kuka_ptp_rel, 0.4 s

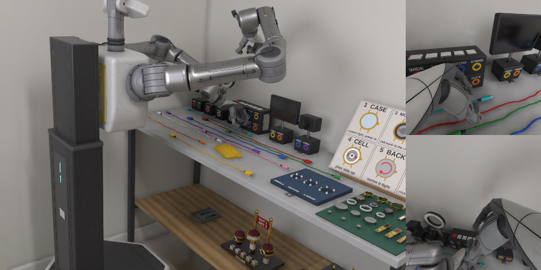R joints 87 63 -50 96 -95 68 -107, 643 -79 390, 4 58 -81, 100 -7 0, 14, tips 16 30 122, 18 72 123, 7 47 80, -11 44 71. L joints 89 38 -97 86 -127 27 -74, 687 -65 40, -1 -58 -81, -100 3 0, 11, tips 17 -31 122, 18 -70 123, 7 -47 81, -11 -43 71. Torso joints 635. Base. Camera -730 -1476 655, 61 73 -32, 78 -62 6

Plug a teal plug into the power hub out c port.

R: PTP_REL {A1 -0.06, A2 0.03, A3 0.01, A4 -0.05, A5 0.04, A6 -0.04, A7 -0.09}
R: GRIP(13.8)
L: PTP_REL {A1 -0.79, A2 -1.82, A3 1.14, A4 -1.47, A5 -1.43, A6 1.89, A7 1.61}
L: GRIP(10.4)
